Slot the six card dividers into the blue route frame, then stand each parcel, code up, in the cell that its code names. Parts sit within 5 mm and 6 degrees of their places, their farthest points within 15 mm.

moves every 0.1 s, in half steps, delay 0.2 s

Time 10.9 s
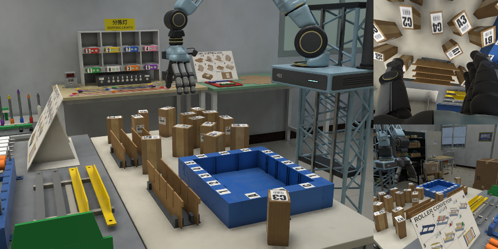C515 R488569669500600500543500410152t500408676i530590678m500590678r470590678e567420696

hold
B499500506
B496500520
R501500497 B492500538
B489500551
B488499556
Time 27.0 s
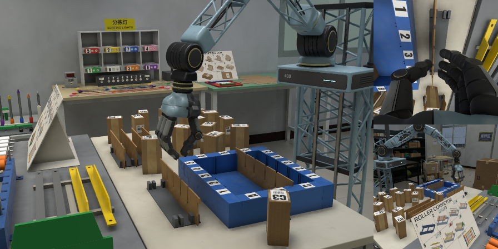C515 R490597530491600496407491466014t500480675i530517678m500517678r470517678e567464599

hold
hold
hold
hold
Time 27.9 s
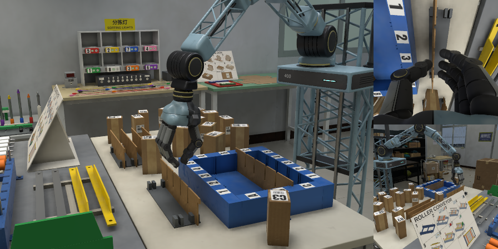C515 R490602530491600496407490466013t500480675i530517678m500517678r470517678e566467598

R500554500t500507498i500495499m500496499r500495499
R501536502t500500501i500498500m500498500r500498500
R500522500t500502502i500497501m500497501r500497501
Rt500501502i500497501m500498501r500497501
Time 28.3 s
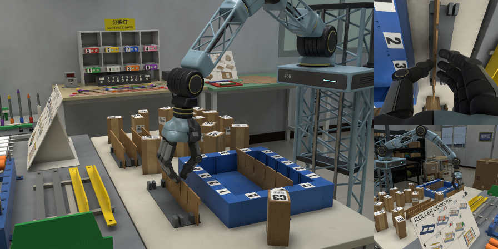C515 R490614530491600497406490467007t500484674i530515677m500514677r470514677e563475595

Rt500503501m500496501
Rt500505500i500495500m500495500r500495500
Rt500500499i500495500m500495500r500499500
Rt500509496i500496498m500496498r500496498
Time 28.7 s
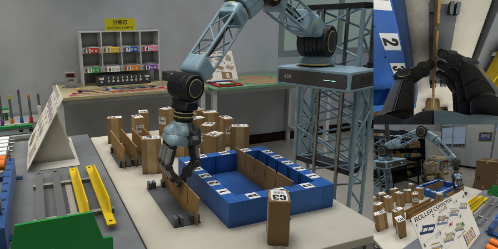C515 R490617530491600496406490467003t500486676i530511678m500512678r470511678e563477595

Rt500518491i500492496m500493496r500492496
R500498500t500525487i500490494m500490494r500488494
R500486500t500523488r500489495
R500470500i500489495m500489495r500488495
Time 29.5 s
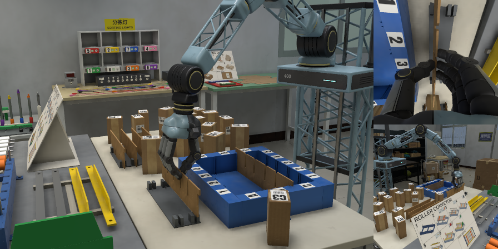C515 R491609530491599496406490466000t500488675i530509677m500509677r470509678e564473596

R527418509499500498500
R550440520
R582466530499500498500
R609480539499500498500
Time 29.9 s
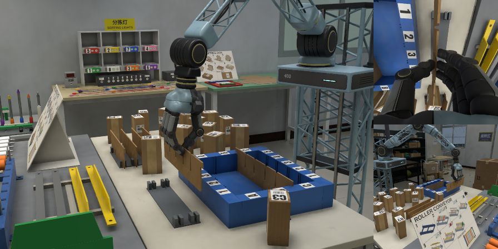C515 R494592532491599495406490467000t500488675i530509677m500509677r470509678e569460601

R625490545497500499500
R623492546496500497500
R613496542
R597500537
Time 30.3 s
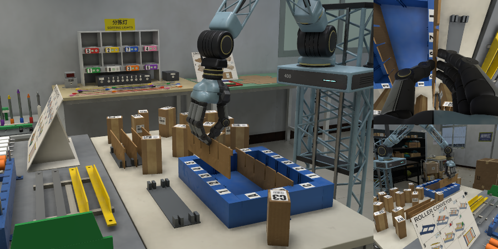C515 R517588540491599493406489467000t500488675i530509677m500509677r470509678e581444606

R577506529499500498500
R558510522
R533520513
R513528504
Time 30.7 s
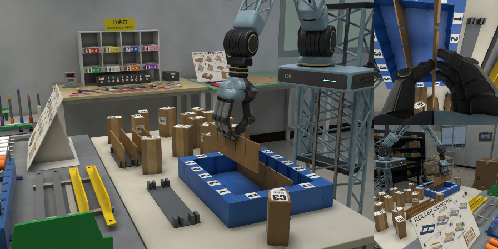C515 R535588547492599492406489467000t500488675i530509677m500509677r470509678e591434611

R503530501501500497500
R501524502
hold
R500504500
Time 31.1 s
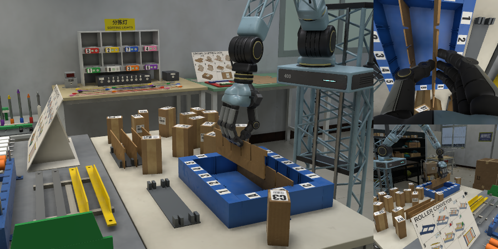C515 R538594548493599492406491467000t500488675i530509677m500509677r470509678e591435609

hold
hold
R499504498499498503500
R499510498
R500514500
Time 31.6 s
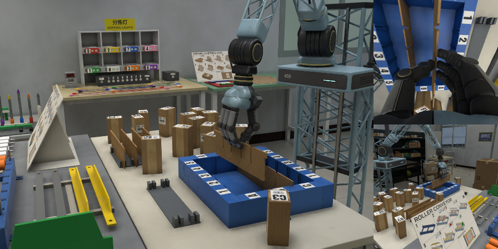C515 R538595548493599492406491467000t500488675i530509677m500509677r470509678e590436609

R498514501
R499512503
R498508505
R498506510
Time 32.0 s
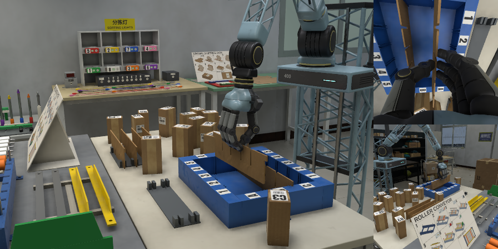C515 R538597548492599492407490466000t500488675i530509677m500509677r470509678e590437608

R496504511
R498508505503500501500
R501512497505500502500
R502516495506500504500
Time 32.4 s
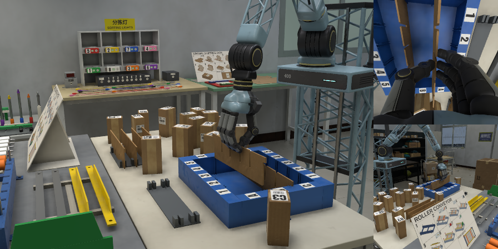C515 R538599549492599491407489466000t500488675i530509677m500509677r470509678e589437608

R502518495506500504500
R502518495
R503518496503500501500
R501512497
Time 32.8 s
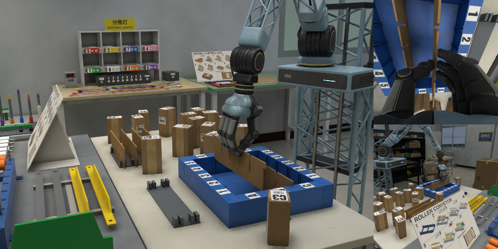C515 R538601548490599495407489466000t500488675i530509677m500509677r470509678e591440603

hold
hold
hold
R500512500
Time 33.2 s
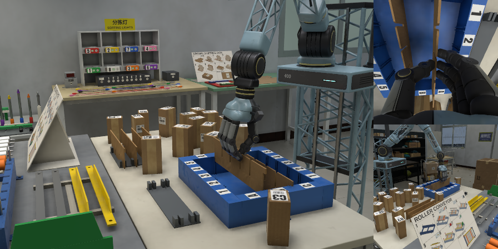C515 R538604548490599496407489466000t500488675i530509677m500509677r470509678e591442601

R500528500
R500542500
R500546500
R500540500
R501532502
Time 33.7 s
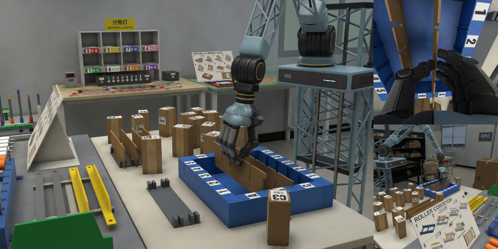C515 R538608548490599496407489466000t500488675i530509677m500509677r470509678e589445599

R500522500
R500516500
R500508500
hold
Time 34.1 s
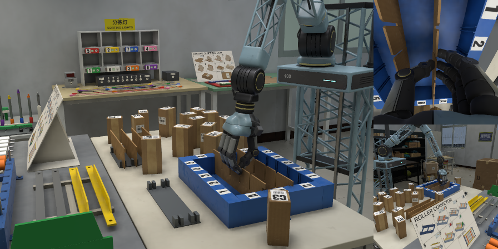C515 R538616548490599496407489466000t500488675i530509677m500509677r470509678e587450596

hold
hold
Rt500511496i500494498m500494498r500494498
Rt500499500i500499500m500499500r500499500
Ri500501500m500501500r500501500
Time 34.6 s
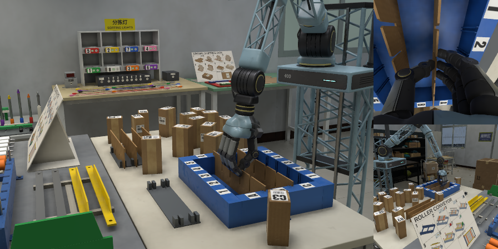C515 R538617548490599496407489466000t500487675i530510678m500510678r470510678e587450595

hold
Rt500500499i500501499m500501499r500501499
Ri500501500m500501500r500501500
Rt500495500i500506500m500505500r500506500
Rt500494500i500506500m500506500r500506500
Ri500505500m500505500
Rt500498500
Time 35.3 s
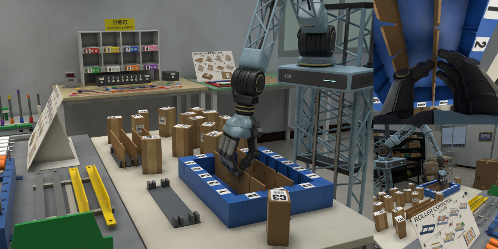C515 R538617548490599496407489466004t500485675i530512678m500512678r470512678e587450595

hold
hold
hold
R500486500
R500470500
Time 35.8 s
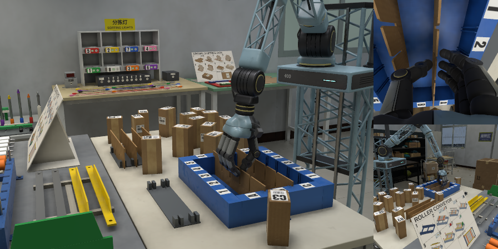C515 R538617548490599496407489466013t500480675i530517678m500517678r470517678e587450595

R497444504
R494426510
R477412530
R461414555
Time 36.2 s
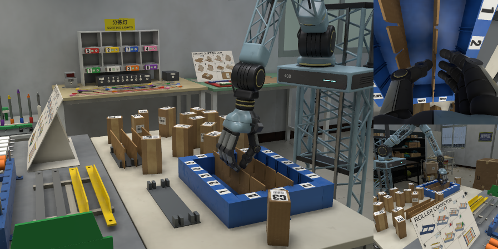C515 R538612548490599496407489466013t500480675i530517678m500517678r470517678e589447598

R439430580
R428448594
R423466601
R420478605
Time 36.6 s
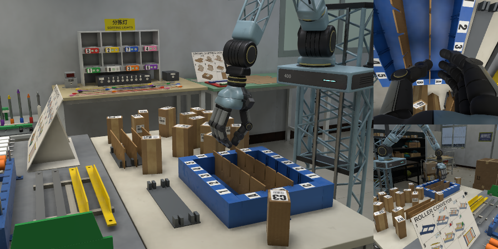C515 R532596555489599496407489466013t500480675i530517678m500517678r470517678e589435611

R419488607
R419494607
R419498606
R419502607
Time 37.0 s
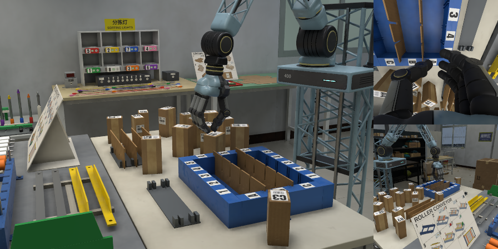C515 R516589576490599496407489465013t500480675i530517678m500517678r470517678e580430625

R419504607502502499500
R419504607
R420504605
R421506606500500500500e448516571
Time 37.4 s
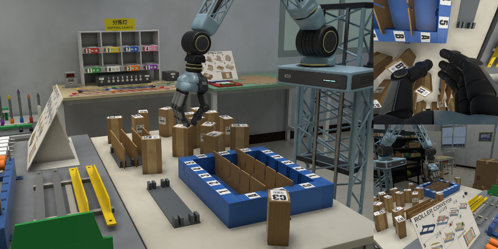C515 R498589601490599496407489466013t500480675i530517678m500517678r470517678e569431637

R421506606e448520571
R419506607500500500500
R422508604
R427510599
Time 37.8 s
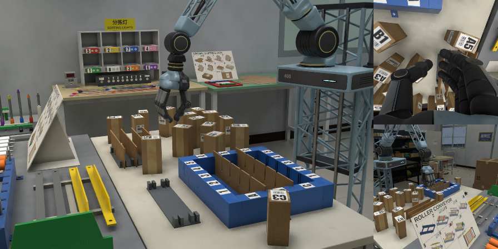C515 R483590620491600497406490466013t500480675i530517678m500517678r470517678e559434651

R434510587
R445510572
R458512555
R470514542
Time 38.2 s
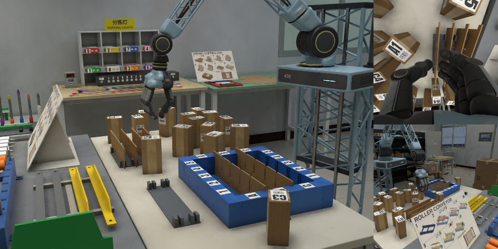C515 R467592641491600496406490466013t500480675i530517678m500517678r470517678e550440663

R483520524
R493528508
R498528501
R500522500
